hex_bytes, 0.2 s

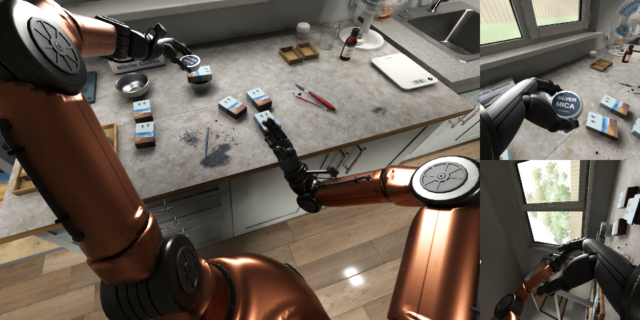R 79 404 354, -57 -81 -13, -22 0 97, 75, tips 13 -4 105, 20 83 105, 5 83 105, -9 33 56. L -152 380 617, 67 74 6, 8 1 -100, 54, tips 12 -7 105, 20 -75 105, 6 -71 105, -9 -35 47. Camera 568, 0 82 57, 100 0 0

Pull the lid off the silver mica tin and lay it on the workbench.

78B82B8348659B28AF1238008008008008008008008008008008008009659ED85E6957FB982856800800800800800800800800800800800800
